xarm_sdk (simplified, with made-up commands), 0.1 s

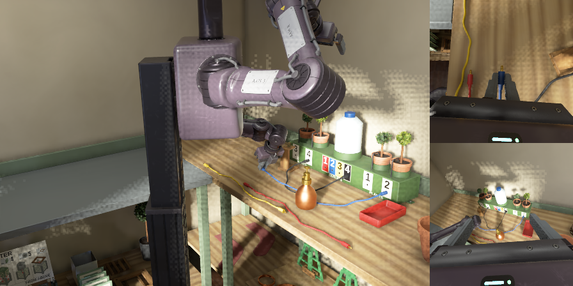R 363 -25 623, 43 75 -50, 83 -55 -11, 110. L 252 449 75, -23 51 -83, 91 41 0, 12. Base. Camera 49 -1255 758, 0 95 -32, 100 -1 -4
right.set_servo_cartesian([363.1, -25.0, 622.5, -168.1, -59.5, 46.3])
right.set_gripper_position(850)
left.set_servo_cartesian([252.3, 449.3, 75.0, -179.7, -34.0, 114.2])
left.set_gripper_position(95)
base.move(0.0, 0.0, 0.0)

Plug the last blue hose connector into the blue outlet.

right.set_servo_cartesian([363.6, -25.3, 622.4, -167.9, -59.5, 46.2])
left.set_servo_cartesian([276.9, 445.4, 90.2, -179.6, -34.0, 104.8])
left.set_gripper_position(0)
